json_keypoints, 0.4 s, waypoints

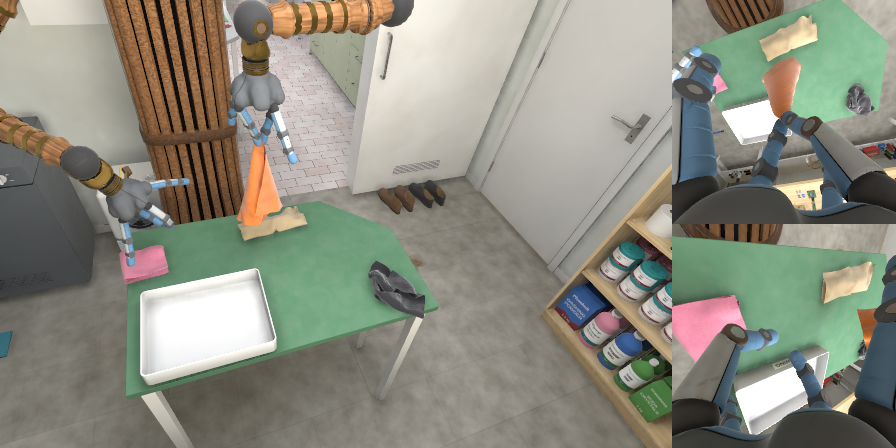R 463 -125 1004, -1 48 -88, 73 60 32, 30, tips 0 -25 179, 146 0 158, 0 25 179, -144 0 160. L 520 170 1299, 0 0 -100, -49 87 0, 0, tips 0 10 182, 115 0 177, -1 -5 182, -123 0 175. Base. Camera 1378 15 1860, -64 30 -70, 34 94 9
{"right": {"points": [465.2, -182.4, 1109.2, 445.1, -139.8, 996.1, 481.6, -109.6, 1012.0], "thumb": [0.0, -24.9, 178.8], "index": [145.5, 0.0, 157.7], "middle": [0.1, 24.6, 179.0], "ring": [-143.7, 0.1, 159.7]}, "left": {"points": [520.2, 170.3, 1418.8, 515.4, 178.8, 1298.8, 525.2, 161.4, 1298.8], "thumb": [0.0, 9.5, 182.2], "index": [115.4, 0.2, 177.0], "middle": [-0.7, -5.4, 181.6], "ring": [-122.6, 0.1, 175.0]}, "base": [0.0, 0.0, 0.000]}

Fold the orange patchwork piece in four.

{"right": {"points": [478.1, -180.6, 1105.4, 451.7, -118.6, 1003.0, 491.4, -93.6, 1020.2], "index": [145.8, 0.0, 157.4], "middle": [0.0, 24.8, 178.9], "ring": [-147.0, 0.1, 156.5]}, "left": {"points": [523.6, 170.2, 1418.4, 521.0, 179.8, 1298.4, 525.8, 160.4, 1298.4], "thumb": [0.0, -13.5, 168.8], "index": [115.5, 0.2, 176.9], "middle": [-0.2, 22.6, 164.3], "ring": [-128.7, 0.1, 170.6]}}
